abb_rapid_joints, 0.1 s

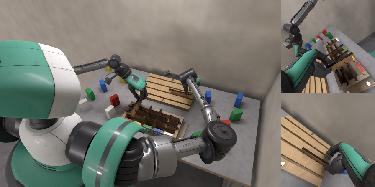R joints 66 48 -72 86 48 -58 43, 604 -238 79, -1 0 -100, 100 0 -1, 18, tips 15 30 124, 24 63 126, 6 63 125, -10 40 66, -21 40 59. L joints 63 29 -67 96 86 -65 -33, 434 -41 121, -1 -4 -100, 0 100 -4, 1, tips 14 -39 124, 23 -55 125, 7 -56 125, -10 -43 56, -22 -42 51. Torso joints 323. Base. Camera -146 -391 882, 59 34 -73, 42 -90 -8
T_ROB_R: MoveAbsJ [66.1,48.4,-72.1,86.5,48.5,-58.0,43.4], vmax, fine, tool0;
T_ROB_R: g_MoveTo 18.1;
T_ROB_R: Set_thumb [15.0,30.1,123.9];
T_ROB_R: Set_index [24.0,63.1,125.6];
T_ROB_R: Set_middle [6.0,63.4,125.5];
T_ROB_R: Set_ring [-10.1,40.2,66.3];
T_ROB_R: Set_little [-21.1,39.5,59.4];
T_ROB_L: MoveAbsJ [63.3,29.4,-67.5,96.5,85.8,-65.1,-32.9], vmax, fine, tool0;
T_ROB_L: g_MoveTo 1.2;
T_ROB_L: Set_thumb [14.5,-39.1,124.2];
T_ROB_L: Set_index [23.5,-55.0,125.3];
T_ROB_L: Set_middle [6.8,-55.6,125.2];
T_ROB_L: Set_ring [-9.9,-43.0,55.8];
T_ROB_L: Set_little [-21.6,-41.6,51.3];
Set_torso [322.9];
Set_base [0.0,0.0,0.0];

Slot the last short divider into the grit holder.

T_ROB_R: MoveAbsJ [65.8,48.5,-72.2,86.4,48.3,-57.7,43.5], vmax, fine, tool0;
T_ROB_R: g_MoveTo 12.7;
T_ROB_R: Set_thumb [15.5,34.7,123.0];
T_ROB_R: Set_index [23.0,59.0,124.2];
T_ROB_R: Set_middle [6.0,60.3,124.0];
T_ROB_R: Set_ring [-10.1,40.2,65.2];
T_ROB_R: Set_little [-20.9,39.5,58.5];
T_ROB_L: MoveAbsJ [63.0,29.0,-67.9,95.7,85.4,-65.1,-32.3], vmax, fine, tool0;
T_ROB_L: g_MoveTo 0.0;
T_ROB_L: Set_thumb [15.7,-53.1,119.2];
T_ROB_L: Set_index [21.9,-47.5,122.4];
T_ROB_L: Set_middle [6.1,-48.7,122.2];
T_ROB_L: Set_ring [-10.0,-43.3,55.6];
T_ROB_L: Set_little [-21.2,-41.6,51.3];
Set_base [0.1,-0.2,0.0];
